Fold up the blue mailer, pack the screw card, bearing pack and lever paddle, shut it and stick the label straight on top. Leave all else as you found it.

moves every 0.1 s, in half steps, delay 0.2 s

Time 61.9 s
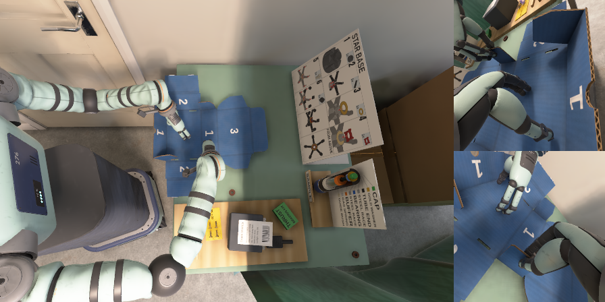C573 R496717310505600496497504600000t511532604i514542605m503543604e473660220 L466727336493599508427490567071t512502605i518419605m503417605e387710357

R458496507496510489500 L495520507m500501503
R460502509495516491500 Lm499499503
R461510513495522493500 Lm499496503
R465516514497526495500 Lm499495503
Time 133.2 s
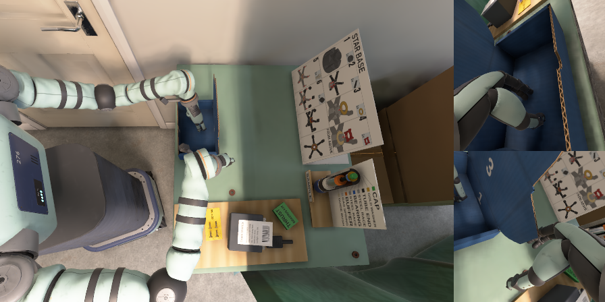C573 R503697294482598490586521547065t512501605i518577605m503578605e474653214 L482727345492599510438487577033t514475603i517427608m504431605e404700355

Li502494497m500497500
hold
Li502494499m499497501
R500496500 Lm499496502
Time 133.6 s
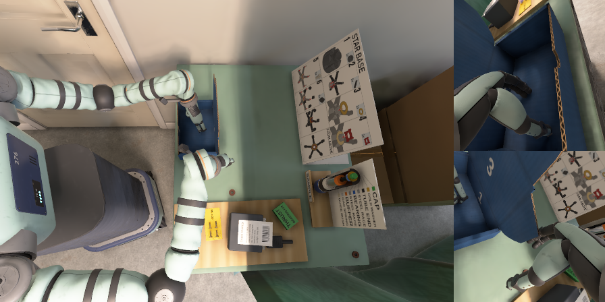C573 R502697294482598490586521547065t512501605i518577605m503578605e474654214 L482727345493599509438488577062t513498605i517424604m504424604e404700355

Li501495501
Lm499495503
Lm498494502
hold
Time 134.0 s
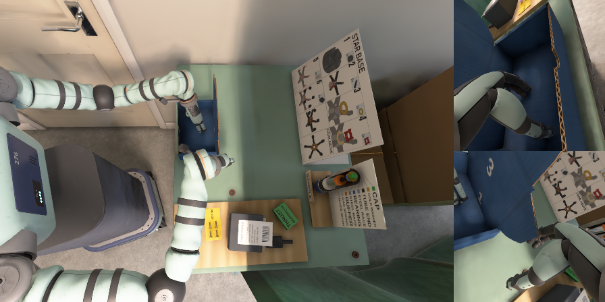C573 R502697294482598490586521547065t512501605i518577605m503578605e474654214 L482727345493599509438488577064t513500605i518421604m504424604e403700355

Li500497500m498494502
R494498509 Lm498493502
R479498527502500500500
R463502528506500499500 Li500497500m498492501
R447506513515500497500 Li500498500
